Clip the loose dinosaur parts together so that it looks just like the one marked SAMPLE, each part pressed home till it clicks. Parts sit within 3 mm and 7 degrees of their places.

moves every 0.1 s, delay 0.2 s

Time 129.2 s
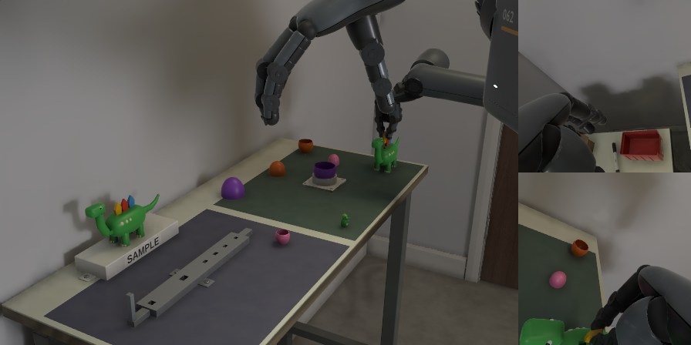C523 R584634641495600502448496585000t517536624i524553625m506544568r487541560e663590554 L519547406500600501600500506096t517513622i529394623m506393625r482393621e619515357

R500502500
R500502500
hold
hold
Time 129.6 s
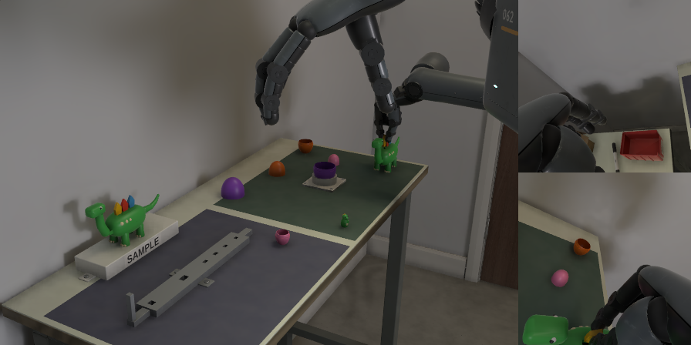C523 R583635641494600502448495585000t517536624i524553625m506544568r487541560e662590554 L519547406500600501600500506096t517513622i529394623m506393625r482393621e619515357

hold
R501500500499499499500
R501500500499497499500
R501500501499496499500
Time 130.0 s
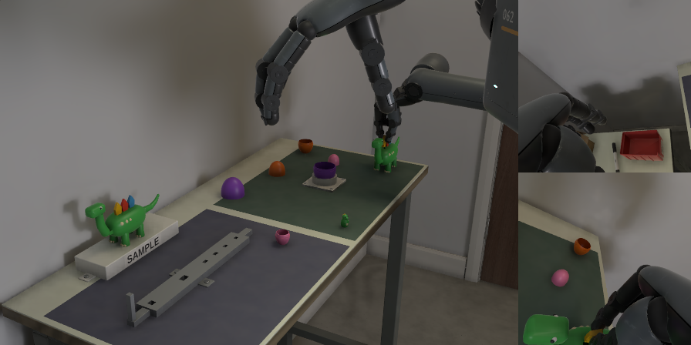C523 R584635641495600502447496585000t517536624i524553625m506544568r487541560e663590554 L519547406500600501600500506096t517513622i529394623m506393625r482393621e619515357

R501500502499496498500t500505498m500500501r500500501
R500501501
hold
R499501499
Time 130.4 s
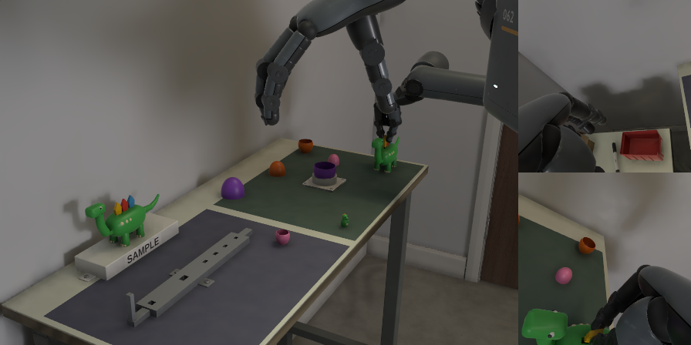C523 R584636642497600500443498582000t516536623i524553625m506544568r487541561e664588557 L519547406500600501600500506096t517513622i529394623m506393625r482393621e619515357

R500501500
R500501500
hold
R500501500
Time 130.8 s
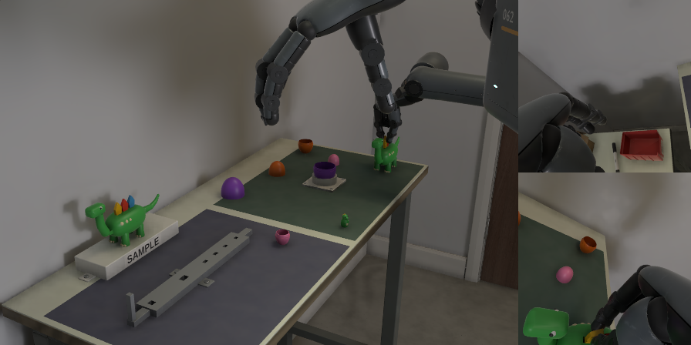C523 R584636641497600500443498582000t516536623i524553625m506544569r487541561e663588557 L519547406500600501600500506096t517513622i529394623m506393625r482393621e619515357

R501501499
hold
R500500500
R499500501
R498501501
